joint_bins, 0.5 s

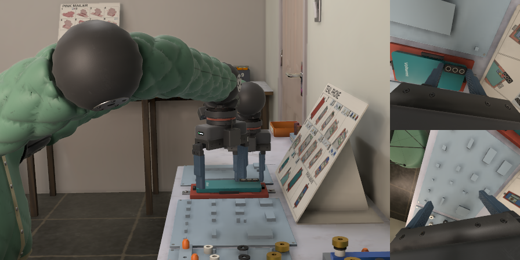R joints 115 17 -102 107 -68 80 -56, 631 126 928, 0 0 -100, 62 78 0, 110. L joints 121 69 -117 118 100 -86 -32, 652 403 857, 0 0 -100, 98 20 0, 54. Torso joints 448. Camera 856 -1072 1269, -23 96 -19, 97 23 -3

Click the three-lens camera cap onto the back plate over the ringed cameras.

128 128 128 128 128 128 128 254 129 128 129 127 130 127 127 32 128
